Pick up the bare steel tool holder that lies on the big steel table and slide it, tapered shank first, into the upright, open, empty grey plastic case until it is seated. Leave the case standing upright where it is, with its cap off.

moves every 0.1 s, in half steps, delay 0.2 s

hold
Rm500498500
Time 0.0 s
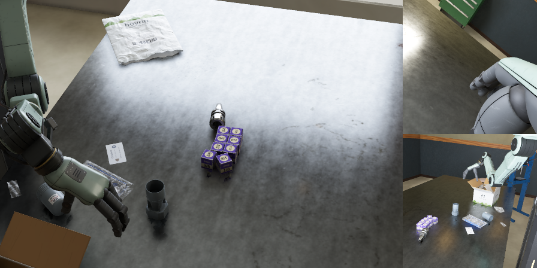C542 R436779498500600500596500472116t519487648i527625649m505626650r484626645e387757577

Ri497500500m500477498r500488501
Ri495500500m501448482r500451492
Ri493500499m502435455r502430465
Rm502453450r503440438
Rm502480464r504472444
hold
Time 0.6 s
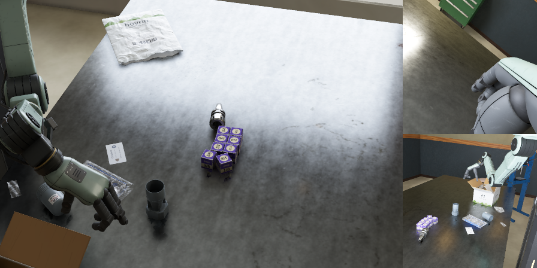C542 R436779498500600500596500472087t519487648i521622649m506563619r484563624e387757577

Rm500498492
Ri500501500m500499494
R507502513t500503501i500497500
R515506531t500507501i500494500
R523512552500498500500t500510501i500491500
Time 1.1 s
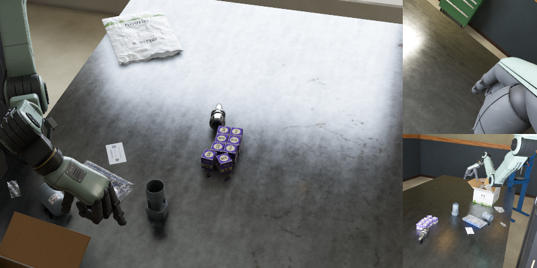C542 R437779499500600500596500472081t520487647i520621650m508552591r487549580e387757577

R529516571t500511500i500490500
R535518583500496500500t500510500i500495500
R538520591t500510500i500495500
R542522596502496499500t500505500i500496500
R543524597t500505500
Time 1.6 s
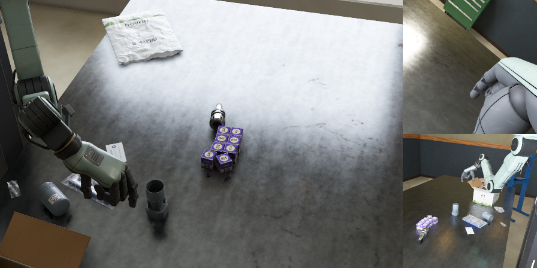C542 R445783516500600499597500475060t520502649i520609650m508552590r487549580e389766588

R543524597501496502500t500505500i500495500m500500499r500500499
R543522597501496502500t500513500i500487500m500500497r500500497
R542522596502496499500t500501500i500499500m500501500r499500500
R542524596502496499500t500497500i500504500m500500501r500500501
R542524596
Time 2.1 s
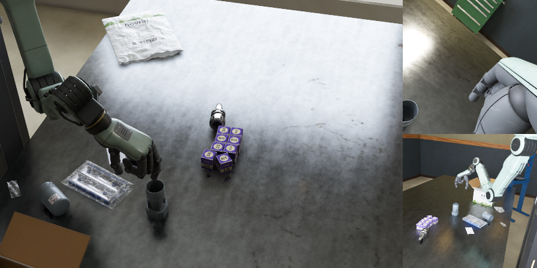C542 R457789544500600499597500477042t520514649i520597650m508552588r487549578e391777607

R542524596502496499500
R542524596502496499500
R542524596502496499500
R542524596500496500500
R540526597
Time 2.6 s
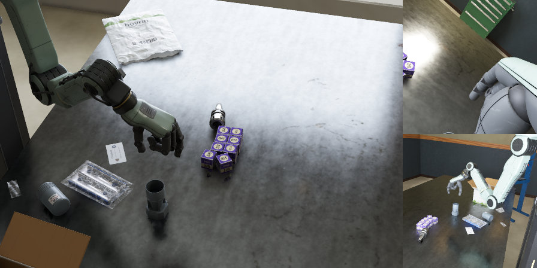C542 R469796571500600500598500480051t520508649i520604650m508552589r487549580e390783624

R540526597502496499500
R542526596
R542526596502496499500
R542526596
R542526596502496499500
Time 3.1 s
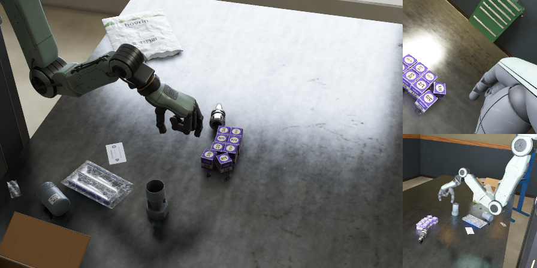C542 R481803598500600500599500484051t520508649i520604650m508552589r487549580e387786637

R542528596
R541530594502496499500
R541532594
R541534594500496497500
R540534592
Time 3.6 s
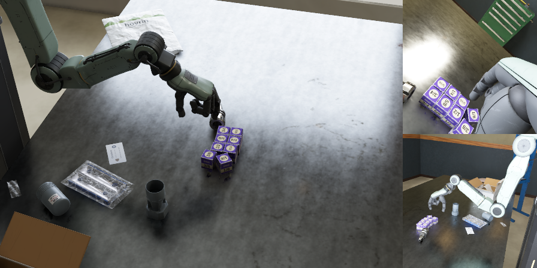C542 R493811624499600500599501487051t520508649i520604650m508552589r487549580e386787644

R536536585502496499500
R533536573
R525536556502498499500
R516534535
R507524517
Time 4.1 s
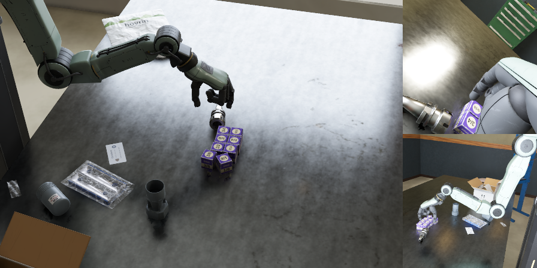C542 R503821647500600500599500490051t520508649i520604650m508552589r487549580e389787648

hold
R500500500
hold
Rt500501500
R502508496500498500500t500504500i500497500
R504524492500496500500t500505500i500495500
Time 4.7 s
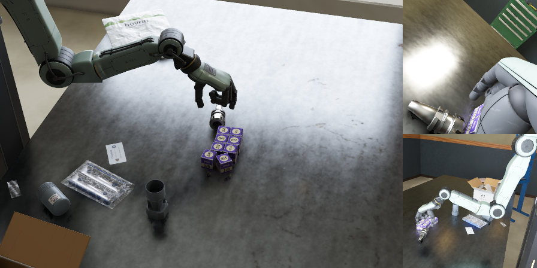C542 R504825651500600500600500490051t520508649i520604650m508552589r487549580e390786649

R504538492500496500500t500505500
R503546493500496500500t500504500i500495500
R501546494500496500500t500504500i500495500
R500540497t500504500i500495500
R500530500t500504500i500495500
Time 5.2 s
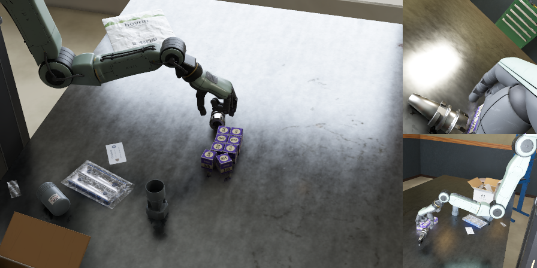C542 R505833649500600500600500493043t520514649i520599650m508552589r487549580e390787648

R500520500t500504500i500495500
R500510500t500504500i500495500
R500504500t500504500i500495500
Rt500504500i500495500
R500500500t500504500i500495500
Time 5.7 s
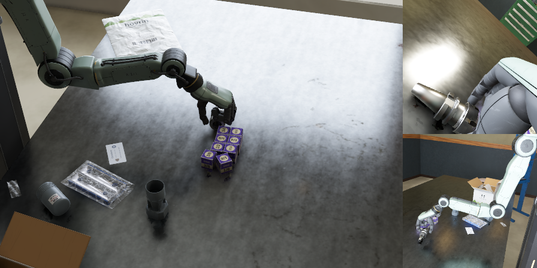C542 R505840649500600500600500494033t520520649i520591650m508552589r487549580e389787648

Rt500499500i500495500
Rt500506499i500493499r500500499
Rt501518497i502483496m500500497r500500497
Rt502530493i504473492m500500496r500500496
Rt502531492i504472491
Rt502532492i504470491m500500496r500500497
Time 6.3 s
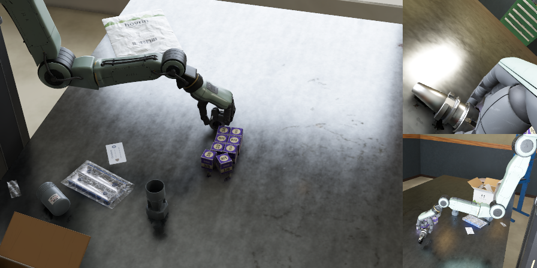C542 R505841649500600500600500494027t520523649i520585650m508552588r487549578e389787648

Rm500500496r500500497
Rm500500496r500500497
Rm500500496r500500497
Rm500500496r500501497
hold
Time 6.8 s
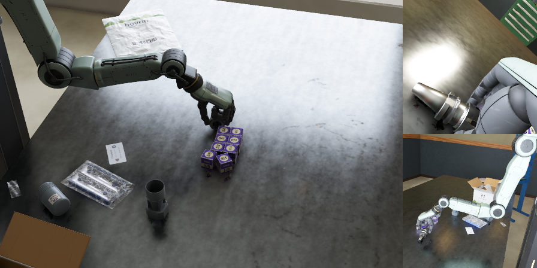C542 R505841649500600500600500494026t520524649i520585650m508552582r487549573e389787648

Rm500501497r500501497
hold
hold
R499498498m500501499r499501498
hold
hold
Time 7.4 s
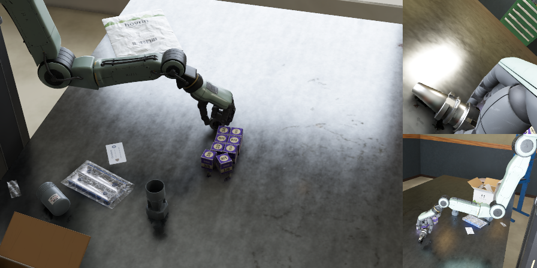C542 R505841649500600500600500494026t520524649i520585650m508553576r487550568e389787648

R500496500
R500492500497500500500
R500484500
R500476503497500500500
R501466504496500501500
R501454509494500502500
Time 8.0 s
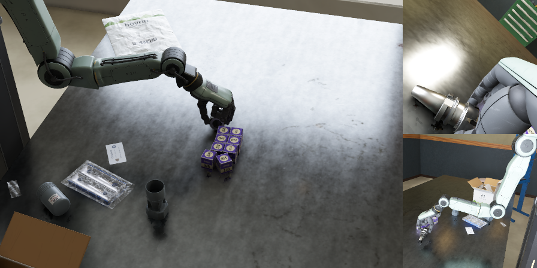C542 R505839649500600499600500494027t519524649i520585650m508554576r486551567e389787648

R502442516493500500500
R501442522493500500500
R500444524493498500500
R502446526491498501500
R503446528491500501500
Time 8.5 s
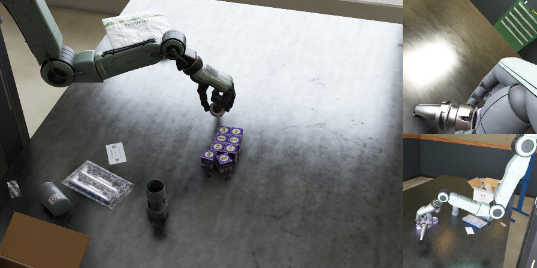C542 R505827652500600493600500494026t519524649i520585650m508554576r486551567e391786650

R502446526493500500500
R499446523493500500500
R499452516494500502500
R500462507496500501500
R501480502
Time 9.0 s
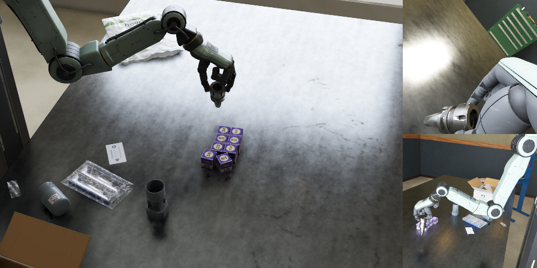C542 R506813659500599485600499495026t519524649i520585650m508554576r486551567e395785653

R500492500
hold
hold
hold
hold
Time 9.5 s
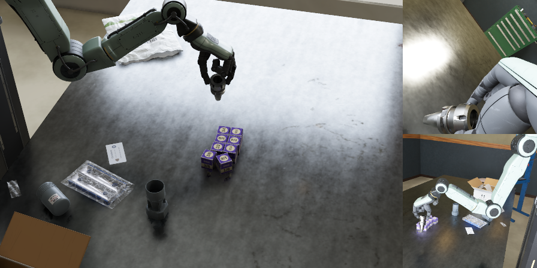C542 R506808660499598482600500495026t519524649i520585650m508554576r486551567e398784654

hold
hold
hold
R493482487497502500500
R490466473494504499500
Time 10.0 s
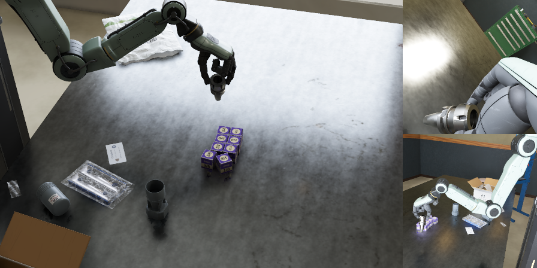C542 R506808660499598482600500495026t519524649i520585650m508554576r486551567e398784654

R487458455492504499500
R484458440490506500500t501531491i505470491r500501500
R479460424487506499500
R477464413484506499500
R476468409484508499500
